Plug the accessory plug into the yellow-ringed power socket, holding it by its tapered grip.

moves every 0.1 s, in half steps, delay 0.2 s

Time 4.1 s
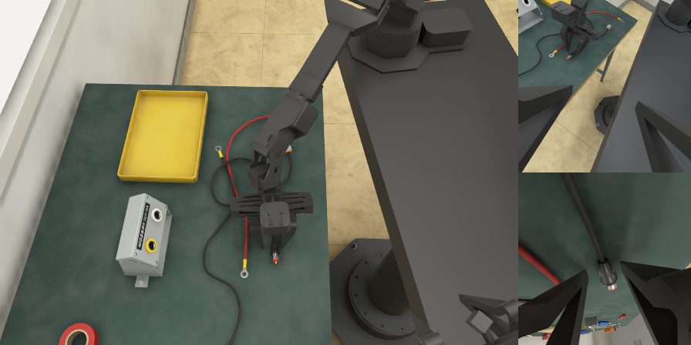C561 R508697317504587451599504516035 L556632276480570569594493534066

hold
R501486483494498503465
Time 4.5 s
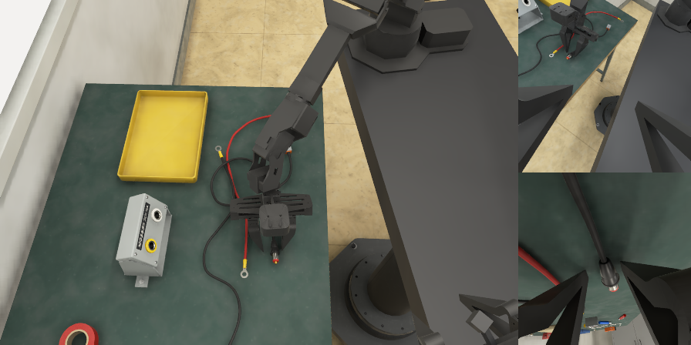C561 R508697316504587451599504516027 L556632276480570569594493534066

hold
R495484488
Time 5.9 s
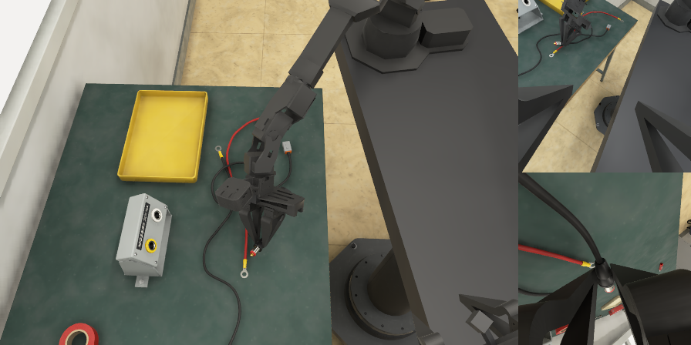C561 R501685314493575435583468454015 L556632276480570569594493534066

R444420491457568452500
R442420493456566451500
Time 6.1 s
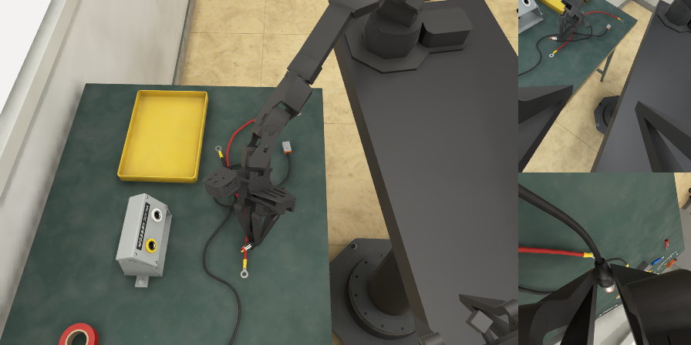C561 R498683314489571430568454443015 L556632276480570569594493534066

R442422493454562449500
R441424491453560448500
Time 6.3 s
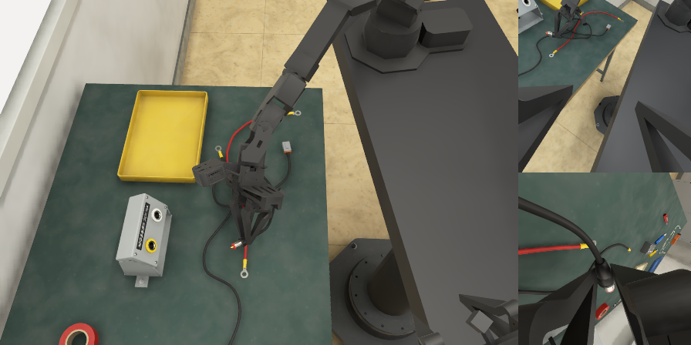C561 R494680313486565426549439437015 L556632276480570569594493534066

R438428494452558447500
R438436497452556444500
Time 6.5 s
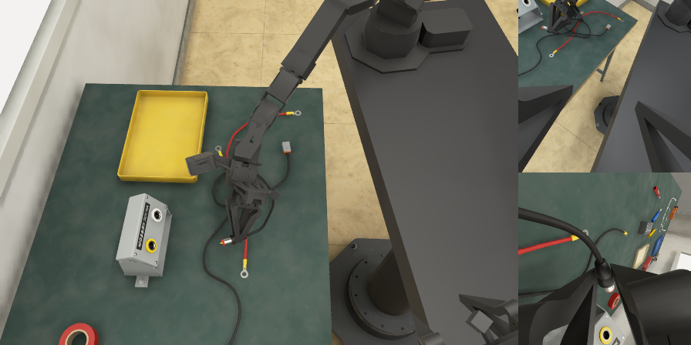C561 R491678313482560422529427438015 L556632276480570569594493534066

R438446497451552442500
R438456497449548441500
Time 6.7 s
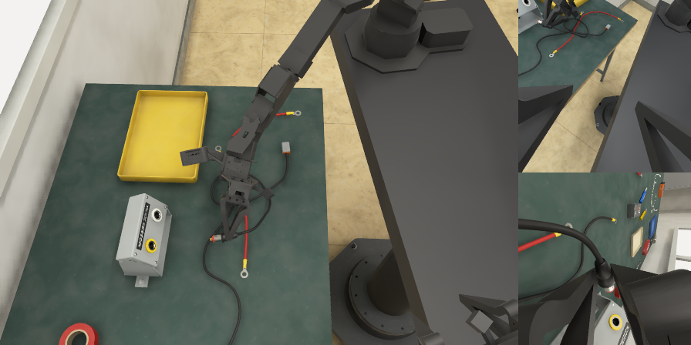C561 R488675313479555419513419442015 L556632276480570569594493534066

R431460495448546439500
R424458493449540444500
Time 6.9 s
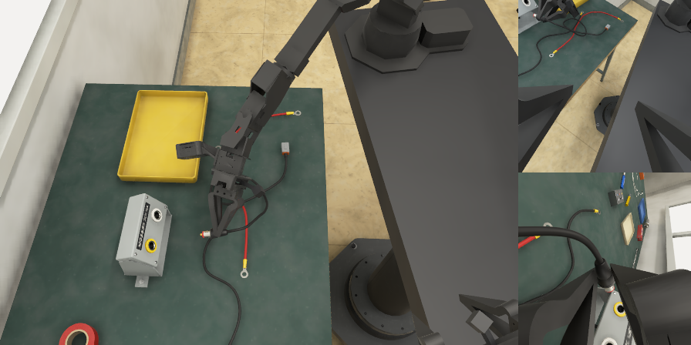C561 R483672313474547416487412455015 L556632276480570569594493534066

R422460495460530458500
R425466495473518476500
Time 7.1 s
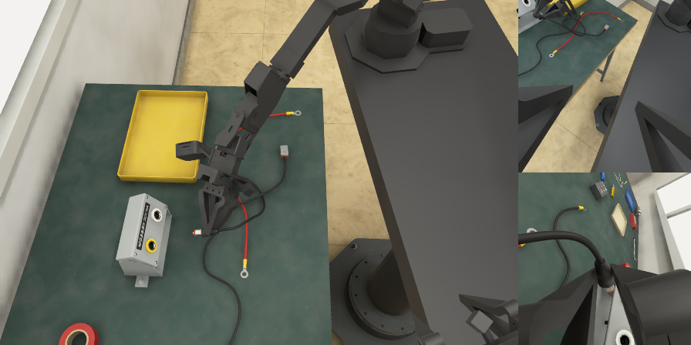C561 R480672313472542414472411465015 L556632276480570569594493534066

R435470497483510491500
R446476497
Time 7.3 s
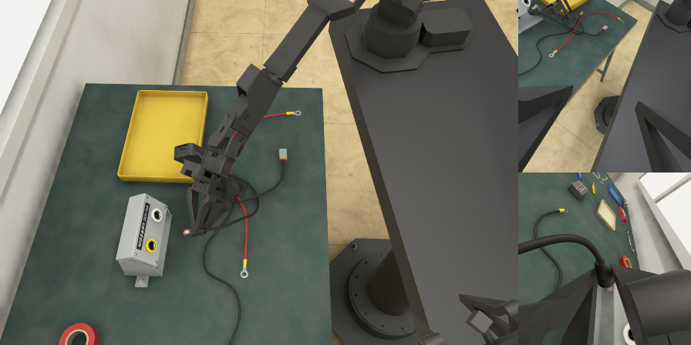C561 R474671312469537412455413479015 L556632276480570569594493534066

R458476498
R468474497
